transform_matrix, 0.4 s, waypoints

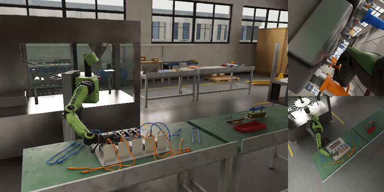R 470 -623 943, 95 -28 -12, 27 96 -8, 0, tips 16 37 104, 19 57 107, 6 46 63, -10 44 56. Base. Camera 731 -2034 1629, -8 97 -24, 100 9 1
matrix: -0.136 0.269 0.954 0.470 -0.043 0.960 -0.276 -0.623 -0.990 -0.078 -0.119 0.943; gripper: 0.000; thumb: 0.016 0.037 0.104; index: 0.019 0.057 0.107; middle: 0.006 0.046 0.063; ring: -0.010 0.044 0.056
base: 0.000 0.000 0.000

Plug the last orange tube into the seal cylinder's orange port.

matrix: -0.143 0.287 0.947 0.466 -0.035 0.955 -0.295 -0.627 -0.989 -0.075 -0.126 0.935; thumb: 0.021 0.061 0.087; index: 0.025 0.033 0.088; middle: 0.006 0.045 0.063; ring: -0.010 0.043 0.056
